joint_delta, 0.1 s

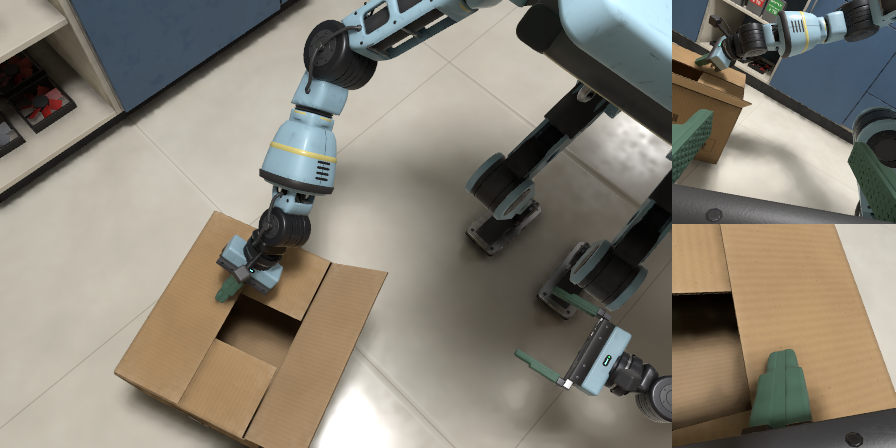R joints 78 38 -68 65 -1 -35 -137, 665 -365 249, 68 -16 -71, 28 -85 45, 0. L joints 19 23 -11 109 107 -62 93, 343 91 416, 18 -98 -7, -95 -19 25, 110. Torso joints 88. Camera 783 25 1332, -32 -29 -90, -72 70 3

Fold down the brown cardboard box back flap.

R500497498493502504499501 L501500500500500500500500
